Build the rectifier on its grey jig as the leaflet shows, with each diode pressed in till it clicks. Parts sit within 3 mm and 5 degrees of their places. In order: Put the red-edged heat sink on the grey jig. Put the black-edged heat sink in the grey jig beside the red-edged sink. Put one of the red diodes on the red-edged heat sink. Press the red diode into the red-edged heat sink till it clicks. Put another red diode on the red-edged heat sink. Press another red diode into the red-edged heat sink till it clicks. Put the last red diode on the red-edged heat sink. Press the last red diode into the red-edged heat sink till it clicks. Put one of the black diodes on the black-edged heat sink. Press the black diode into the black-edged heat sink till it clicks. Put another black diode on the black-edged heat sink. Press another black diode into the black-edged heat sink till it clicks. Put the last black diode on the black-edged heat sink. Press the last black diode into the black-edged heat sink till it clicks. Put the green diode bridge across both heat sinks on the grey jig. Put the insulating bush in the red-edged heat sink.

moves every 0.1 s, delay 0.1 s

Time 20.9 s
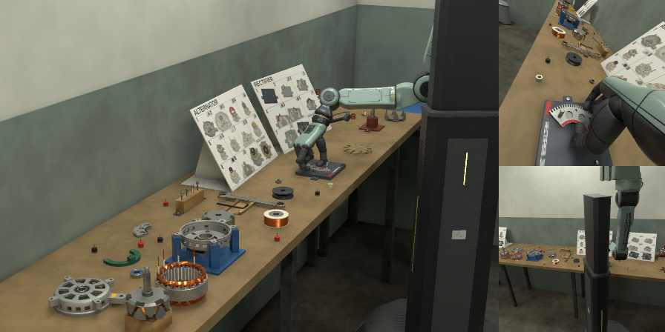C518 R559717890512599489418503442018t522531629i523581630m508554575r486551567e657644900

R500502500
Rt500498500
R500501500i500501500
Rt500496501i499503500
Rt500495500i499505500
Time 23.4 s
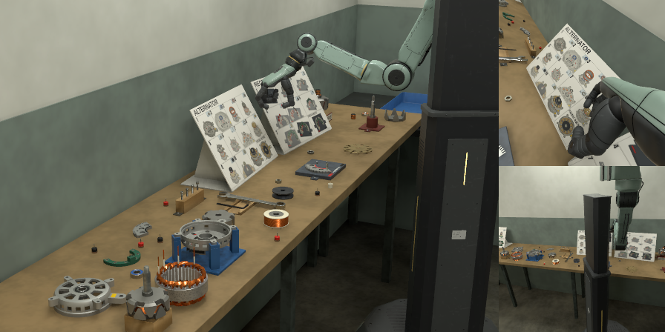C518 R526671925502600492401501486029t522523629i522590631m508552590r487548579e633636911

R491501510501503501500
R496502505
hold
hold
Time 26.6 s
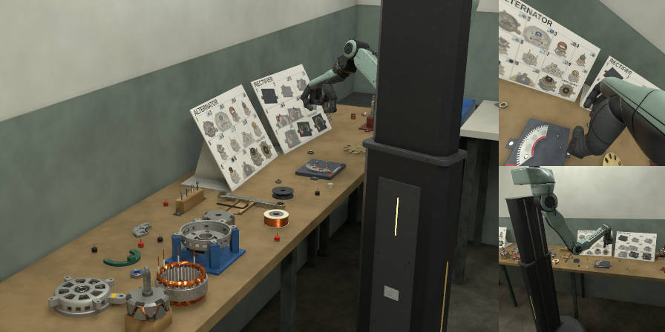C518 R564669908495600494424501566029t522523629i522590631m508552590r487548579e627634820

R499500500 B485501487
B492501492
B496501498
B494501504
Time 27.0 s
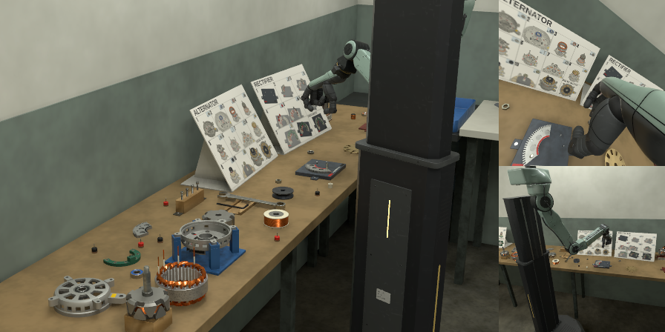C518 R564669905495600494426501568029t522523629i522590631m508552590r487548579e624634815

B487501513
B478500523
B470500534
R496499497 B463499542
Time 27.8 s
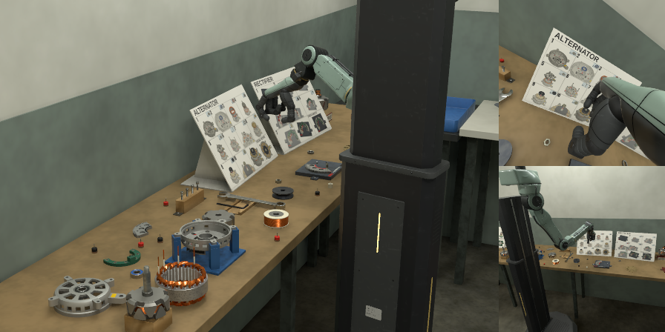C518 R520670871496600493415501553029t522523629i522590631m508552590r487548579e598634795

B440496565
B439496564
B439496564
R501499500500499500500 B440495564
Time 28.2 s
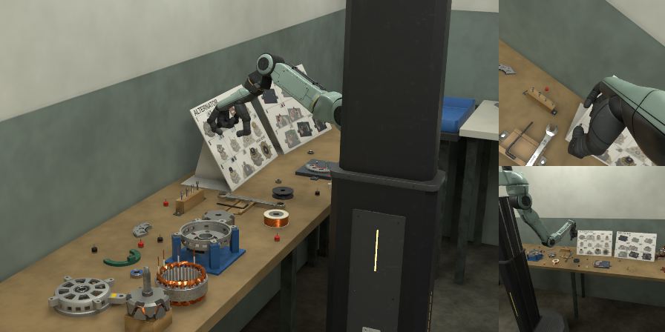C518 R483670827498600492407501536029t522523629i522590631m508552590r487548579e575634769

B442496561
B446496554
B450496550
R502500501 B455497544
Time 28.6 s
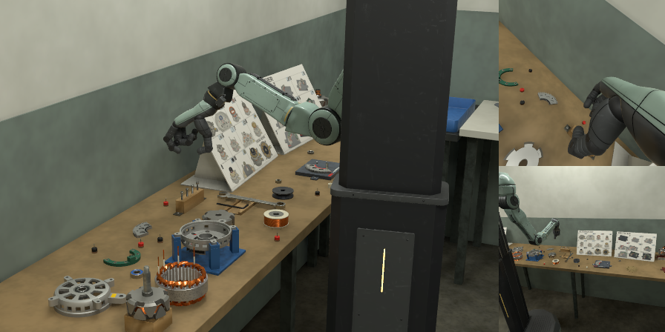C518 R456670780500600492401501517029t522523629i522590631m508552590r487548579e556634740

B462497536
B469498530
R501500503 B476498521
B484499513
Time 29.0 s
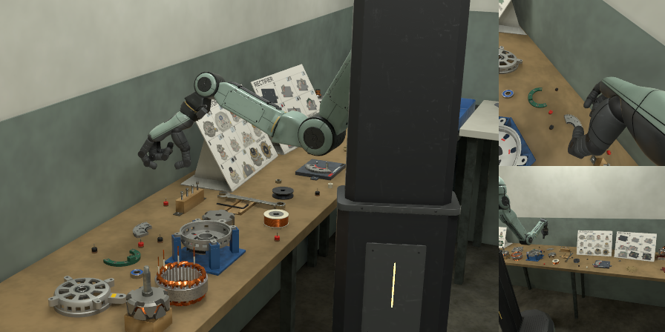C518 R445669751501600493400501506029t522523629i522590631m508552590r487548579e548634718

R501500503 B493499506
B504499508
B518499520
R500500502 B532500536
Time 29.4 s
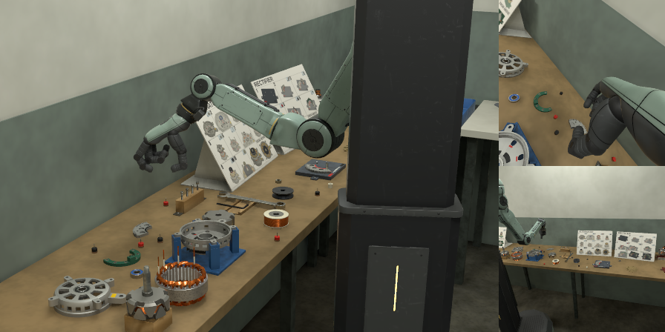C518 R443669745501600493400501504029t522523629i522590631m508552590r487548579e546634714

B541501548
R499502502 B542501549
B536501543
B525500531
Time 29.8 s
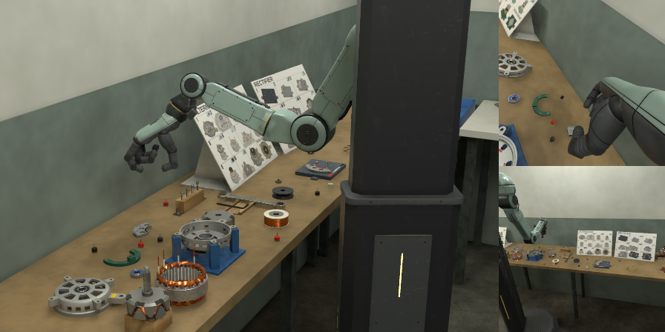C518 R435670745502600492400501491029t522523629i522590631m508552590r487548579e542634726

B511500515
R502498497
hold
R500499500500501500500
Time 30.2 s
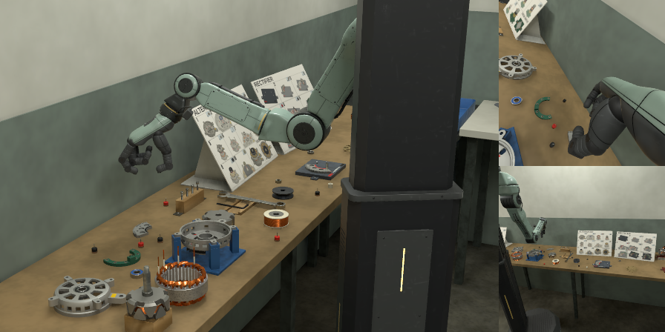C518 R433669742502600492401501487029t522523629i522590631m508552590r487548579e540634729

hold
hold
hold
hold
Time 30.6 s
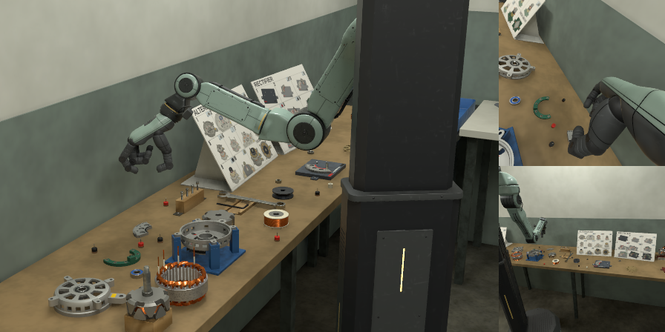C518 R433670744502600492401501488029t522523629i522590631m508552590r487548579e540634730

hold
R500502500
R500508501e500508500
R500515501e500516500
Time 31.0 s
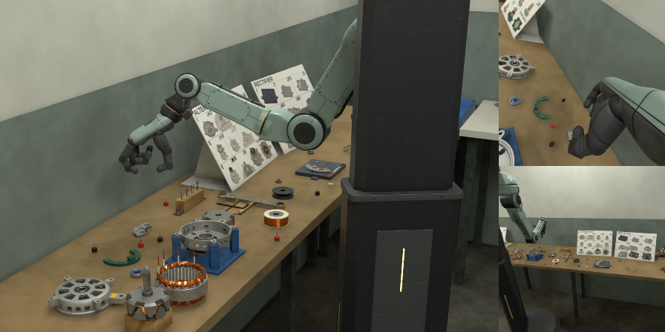C518 R433670743502600492401501488029t522523629i522590631m508552590r487548579e540634730

R500520500e500520500
R500524499e501521500
R501525500e501521500
R501521500e501520500
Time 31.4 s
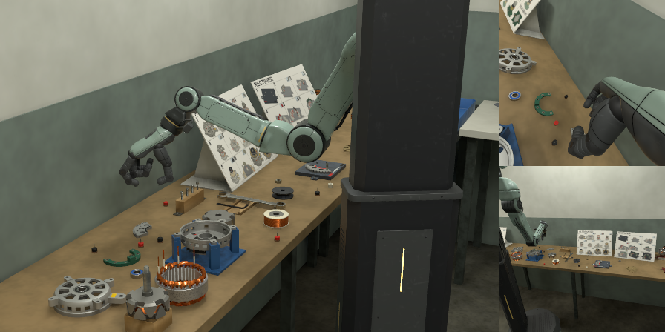C518 R433680743502600492401501488029t522523629i522590631m508552590r487548579e540642730

R500519500e500519500
R500519500e500519500
R500518500e500519500
R500518500e500519500
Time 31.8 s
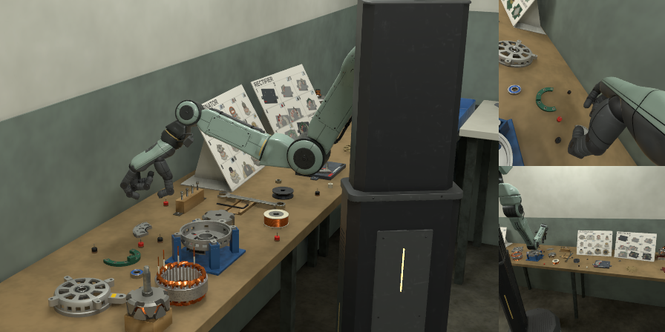C518 R433689743502600492401501488029t522523629i522590631m508552590r487548579e541650729

R500518500e500519500
R500518500e500519500
R500516500e499519500
R500512500e499518501
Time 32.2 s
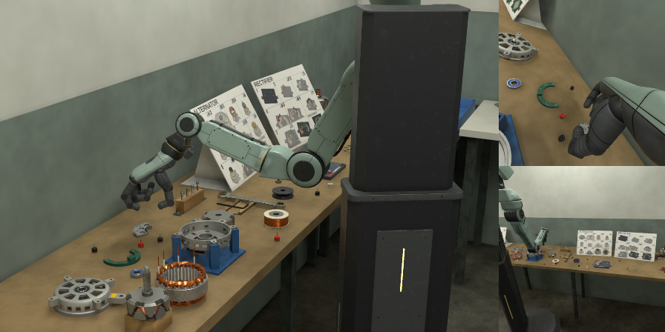C518 R433697743502600492401501488029t522523629i522590631m508552590r487548579e541659729

hold
hold
hold
hold
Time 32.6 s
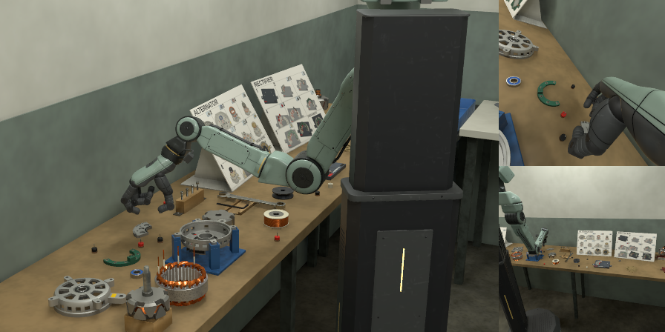C518 R433699743502600492401501488029t522523629i522590631m508552590r487548579e540664730

hold
R500496501
R499492503500502500500
R496493511500504500500
R493497521501506500500
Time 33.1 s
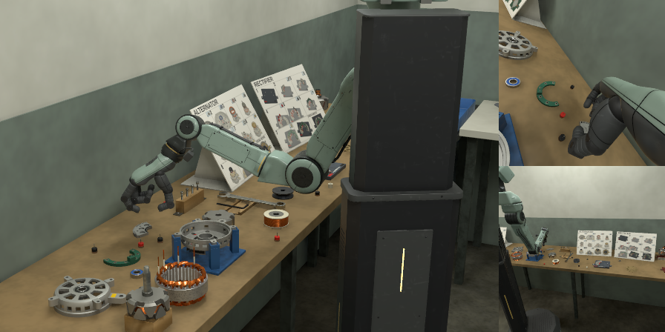C518 R433698744502600492401501489029t522523629i522590631m508552590r487548579e540663730

R489506529501510501500
R488515533501513501500
R489520532501514500500
R489522528502513501500
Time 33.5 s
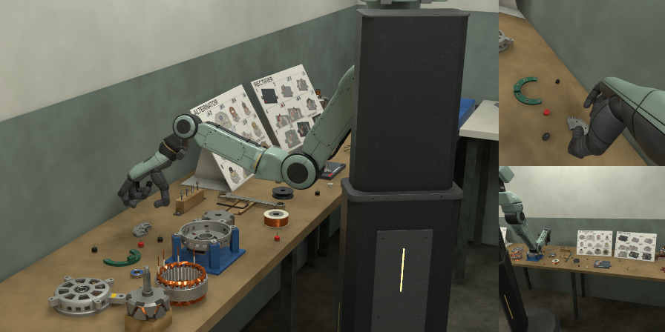C518 R428700756501600493400501504029t522523629i522590631m508552590r487548579e537661733

R492522521502511501500
R495520515502508501500
R497515509501505501500
R499511504
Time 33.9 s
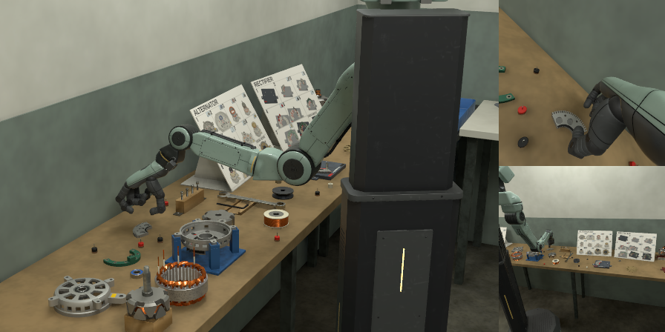C518 R425709766500600494402501520029t522523629i522590631m508552590r487548579e535660735

R500506501501501501500
R500503500501501500500
hold
hold
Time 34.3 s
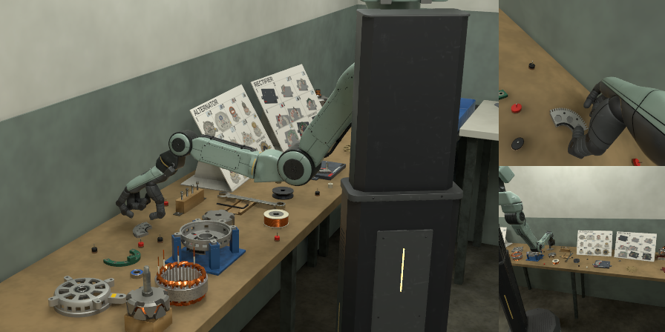C518 R424713767499600495403500523029t522523629i522590631m508552590r487548579e535660735

hold
R501504498500501500500
R502508496500502501500
R502513495500502501500
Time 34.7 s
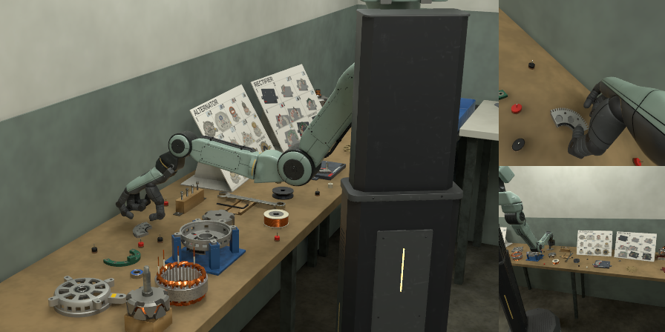C518 R424714766499600495403500524029t522523629i522590631m508552590r487548579e535660735

R502515496500502500500
R501514497
R500511499500501500500
R500508500
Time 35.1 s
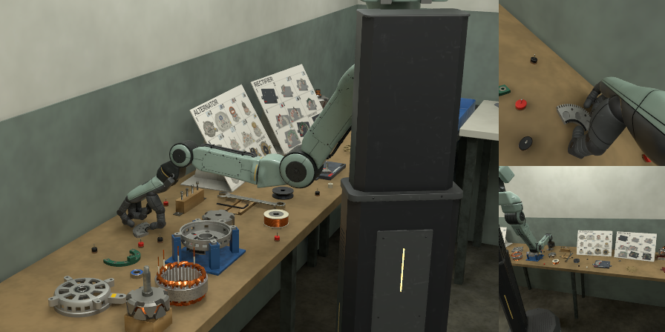C518 R425720765499600495404500526029t522523629i522590631m508552590r487548579e536661733

R501504500
R501503499
hold
hold
Rt500503500i500497500
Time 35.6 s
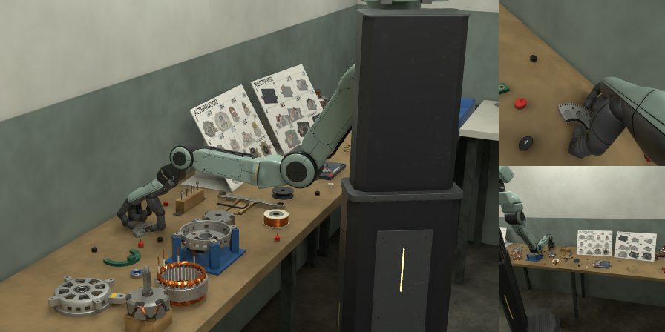C518 R425721765498600495404499527029t522523629i522589630m508552590r487548579e536661733

Rt500504500i501495500
hold
Rt500504500i500496501
Rt500504500i500496501
Ri500496501
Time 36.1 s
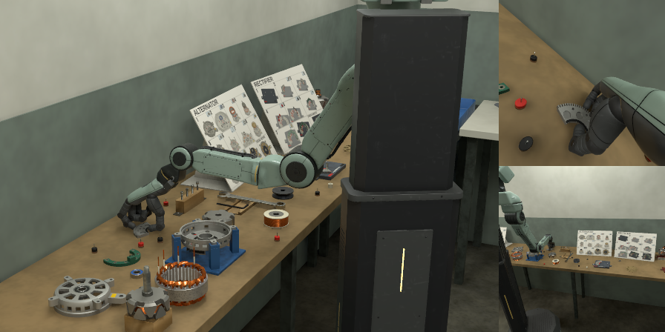C518 R425721765498600495404499527023t522527629i523585630m508552590r487548579e536661733

Rt500503500i501495500
Rt500501499i500498499m500500499
Rt501506498i501493497m500500497r500501497
Rt501512496i502488495m500499496r500500496
R501500500t501514496i502486495m500500496
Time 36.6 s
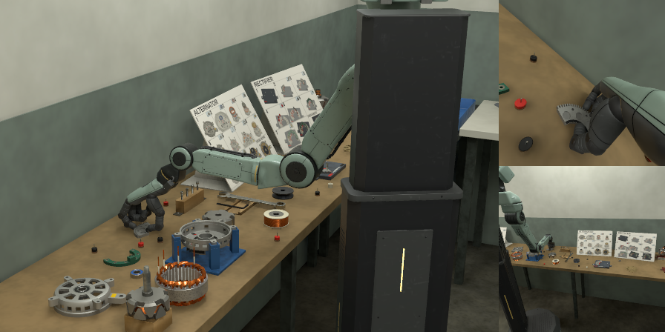C518 R425721765498600495404499527019t522529628i523582630m508552589r487548579e536661733

R501496500t501515495i502485494m500500496r500500497
R503492499m500500496r500500497
R507489499t502516494i503485494m500500496r500500497
R514487499m500500496r500501497
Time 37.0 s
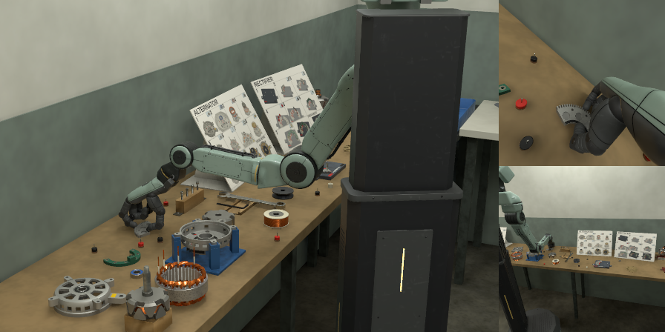C518 R425720765498600495404500527019t522529629i523582630m508552584r487549575e537661733

R521485501t501516494m500500496r500501497
R528483505
R534481510m500501497r500501497
R539481515
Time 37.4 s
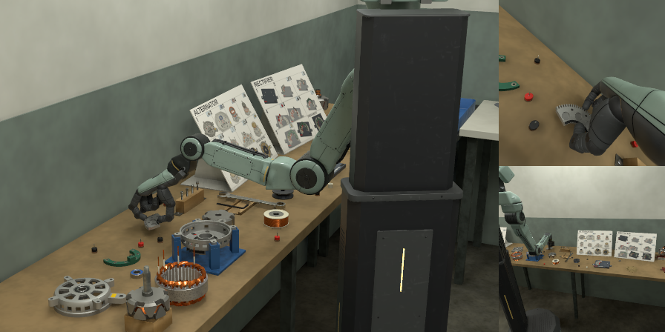C518 R434713765498600495404499527018t522529629i524581630m508552579r486550571e545665731

R542481520
R543482523499502499500m500501498r500501498
R544484525499506499500
R543485527499511499500
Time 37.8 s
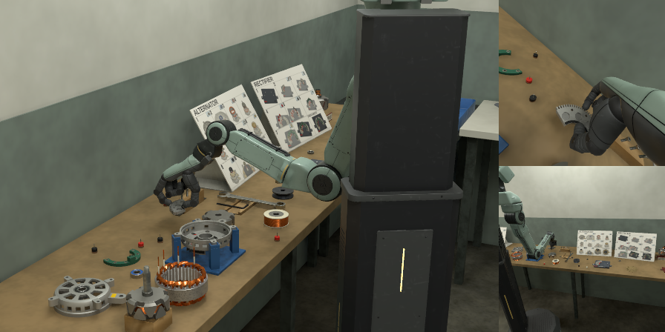C518 R452705773497600495404499528019t522529629i524581630m508553577r486551568e556670731

R542486529500515499500
R541488529500517499500
R540490529499518499500
R537491529499518499500
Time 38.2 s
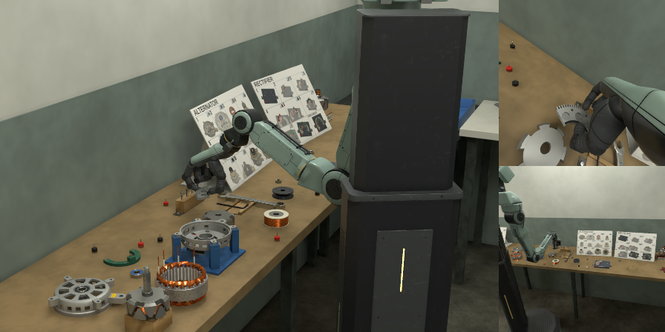C518 R471698785496600495412499547019t522529629i524581630m508554575r486551567e566672729

R534492529499518498500
R533493528499518498500
R532494527500518499500
R531495527500519499500
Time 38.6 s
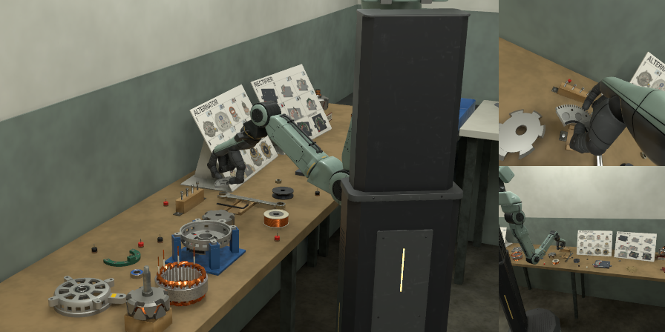C518 R485695796495600494426501567019t522529629i524581630m508554575r486551567e570673728

R530495528500519499500
R530496528500518500500
R530497528500518500500
R530497529500518499500
